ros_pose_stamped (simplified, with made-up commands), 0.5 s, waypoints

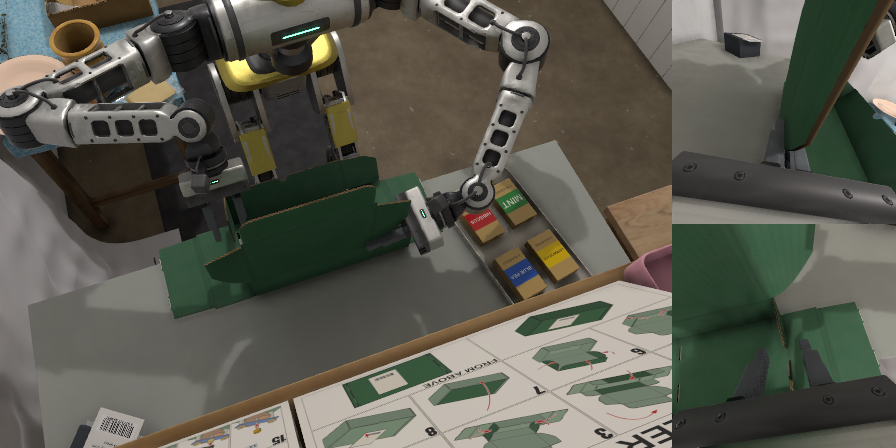R 400 -248 906, 60 -2 -80, -4 -100 0, 40. L 506 -16 880, -4 -96 -26, -100 4 -2, 3. Base. Camera 859 -235 1821, -39 17 -90, 37 93 1
right_pose: {position: {x: 0.4001, y: -0.2482, z: 0.9057}, orientation: {x: 0.948, y: -0.017, z: 0.318, w: 0.007}}
right_gripper: {position: 0.0400}
left_pose: {position: {x: 0.5062, y: -0.0162, z: 0.8803}, orientation: {x: 0.546, y: -0.578, z: 0.425, w: 0.432}}
left_gripper: {position: 0.0025}
base: {forward: 0.0000, left: 0.0000, turn_left: 0.000}

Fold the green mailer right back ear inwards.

right_pose: {position: {x: 0.4030, y: -0.2475, z: 0.8821}, orientation: {x: 0.948, y: -0.017, z: 0.318, w: 0.007}}
left_pose: {position: {x: 0.5046, y: -0.0167, z: 0.8675}, orientation: {x: 0.551, y: -0.578, z: 0.416, w: 0.434}}
left_gripper: {position: 0.0002}
